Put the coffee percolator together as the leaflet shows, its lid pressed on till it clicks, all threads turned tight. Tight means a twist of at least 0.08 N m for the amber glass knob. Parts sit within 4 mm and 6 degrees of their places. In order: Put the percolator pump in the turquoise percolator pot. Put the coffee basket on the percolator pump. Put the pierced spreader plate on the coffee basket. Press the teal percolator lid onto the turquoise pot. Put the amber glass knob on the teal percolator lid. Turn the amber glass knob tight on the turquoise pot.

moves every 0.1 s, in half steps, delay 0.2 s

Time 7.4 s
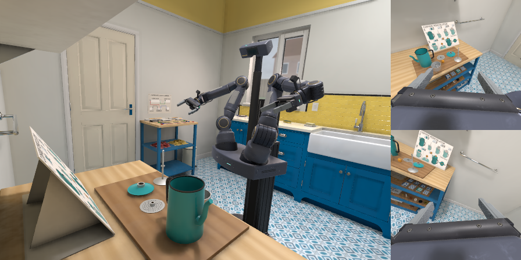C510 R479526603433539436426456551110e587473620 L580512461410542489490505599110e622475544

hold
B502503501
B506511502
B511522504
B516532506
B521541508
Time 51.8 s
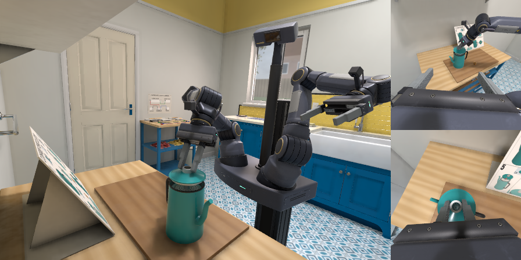C510 R497550375476582449409500542029e499502483 L589512388411543481481505598110e624475475

R501516504
R502514502
R502508502
hold
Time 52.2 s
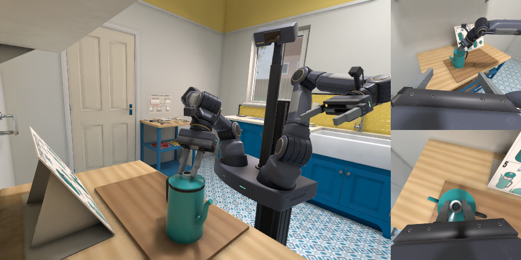C510 R497554375476582449409500542029e498503483 L589512388411543481481505598110e624475475

hold
R500506502
R500514502
R498520500
R498526500
hold
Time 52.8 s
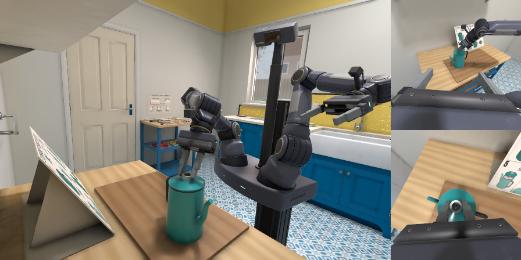C510 R497555375476582448409500542029e497504483 L589512389411542481481505598110e624475475

hold
R500516502
R500508502
R499500504
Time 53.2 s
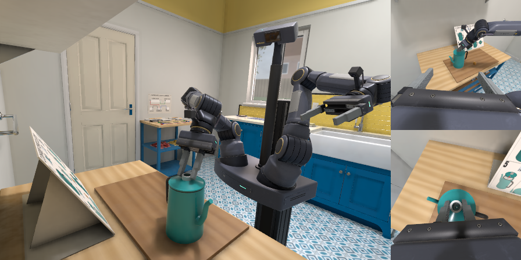C510 R497555375475581447410500543029e497503483 L589512389411542481481505598110e624475475

R501492504
R501490504
hold
R501490504498500500500
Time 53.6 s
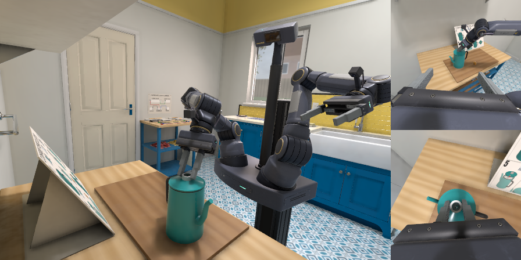C510 R497555375476583449409500542029e497504482 L589512388411543481481505598110e624475475

hold
hold
hold
R502498502
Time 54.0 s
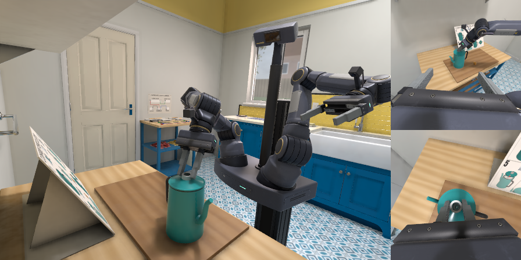C510 R497555375476583449409500542029e497503483 L589512388411543481481505598110e624475475

R502502502500500502513
R501502504
R499500504500500500500
hold
hold
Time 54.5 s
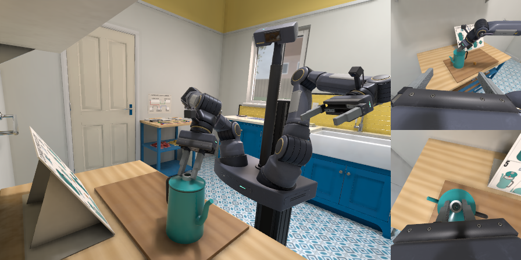C510 R497555375476582448409500542029e497503483 L589512388411542481481505598110e624475475

hold
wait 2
R502484502
R501468506500500500505
R497456520
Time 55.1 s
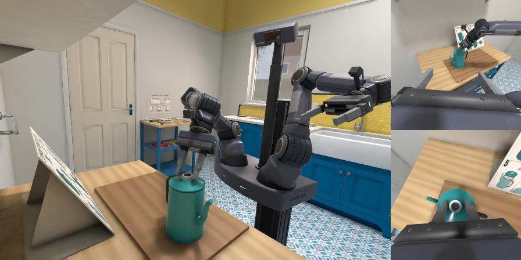C510 R496554375476582449409500542042e497503483 L589512388411543481481505598110e624475475

R491458539
R482476568500502500500
R474502591e467478582
R473534595502504498500
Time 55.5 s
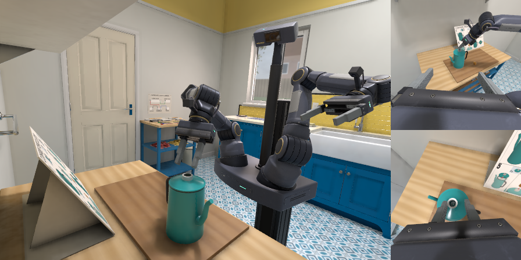C510 R494547383476582449410500543047e496498491 L589512388411542481481505598110e624475475

R474560591
R478578581502504500500
R481586576
R482588570502502498500
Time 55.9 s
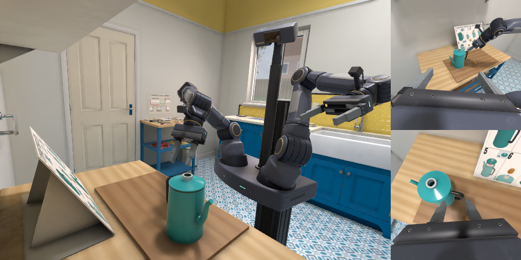C510 R489558402475583450411500545047e490496507 L589512389411542481481505598110e624475475

R483586564502504498500
R488578547
R496566526
R498548512e485522495
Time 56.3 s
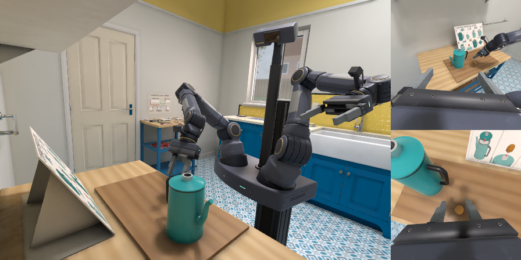C510 R485576414474583451412500547047e487498514 L589512389411543481481505598110e624475475

R499530504e487518494
R502514502
hold
hold
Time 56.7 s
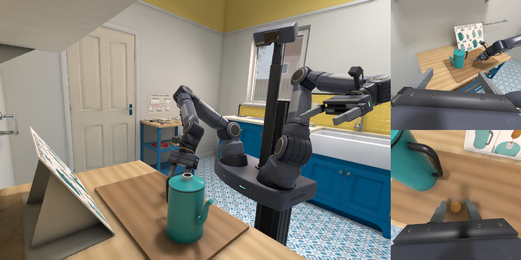C510 R485584416474584452412500547047e485501513 L589512389411543481481505598110e624475475

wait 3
R500498500
hold
hold
R502500500
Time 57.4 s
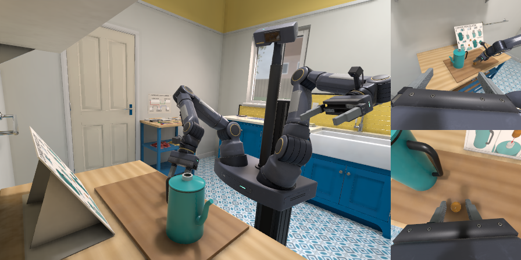C510 R485584415474584452412500547047e485501513 L589512389411543481481505598110e624475475

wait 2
R502510500
R504522501
R504536501
R502542500
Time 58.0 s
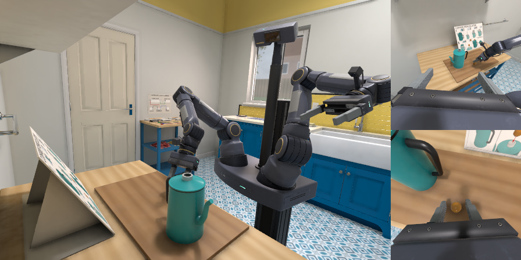C510 R485587415474584452412500547047e484502511 L589512389411543481481505598110e624475475

R502536500
R502524502
R502512502
hold
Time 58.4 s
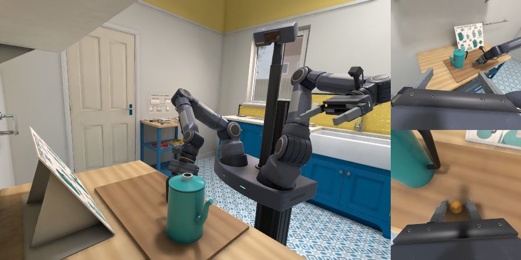C510 R485594415474584452412500547047e483505509 L589512389412543481481505598110e624475475

hold
R500498500500500500481
hold
hold
hold
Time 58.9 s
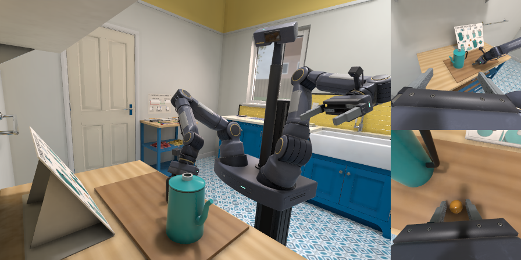C510 R485595415474584452412500547047e482506508 L589512389411543481481505598110e624475475

hold
hold
hold
hold
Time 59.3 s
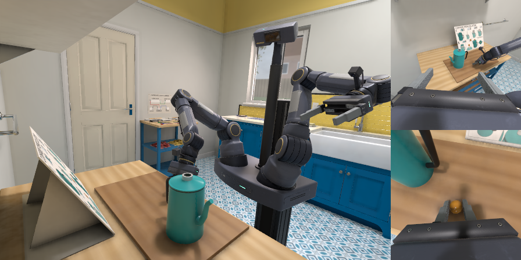C510 R485595415474584452412500547031e482506508 L589512389411543481481505598110e624475475

R502484502500500500496
R502466498500498500500
R506438489500494500500
R508416477500488500500
R512400464500482500500e510482512
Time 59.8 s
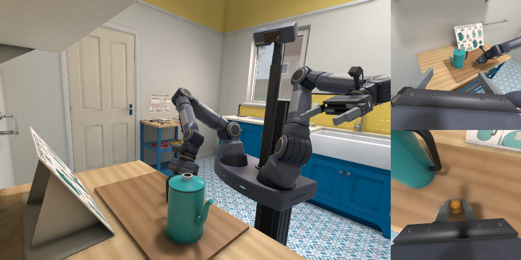C510 R486590415475584451411500546031e483504509 L589512389411543481481505598110e624475475

R516398454500478500500e504496501
R519396449500474500500
R519400449500474500500
R520400443498474500500
